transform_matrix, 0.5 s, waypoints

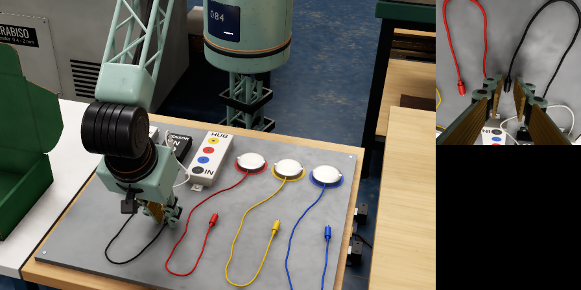R 842 379 28, -40 -13 -91, 30 -95 0, 22. Base. Camera 1480 1013 853, -64 -49 -59, -61 80 -1
matrix: 0.866 0.298 -0.402 0.842 0.270 -0.955 -0.126 0.379 -0.421 0.000 -0.907 0.028; gripper: 0.022
base: 0.000 0.000 0.000

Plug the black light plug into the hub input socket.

matrix: 0.866 0.298 -0.403 0.841 0.270 -0.955 -0.126 0.379 -0.422 0.000 -0.907 0.027; gripper: 0.000
base: 0.000 0.000 -0.001
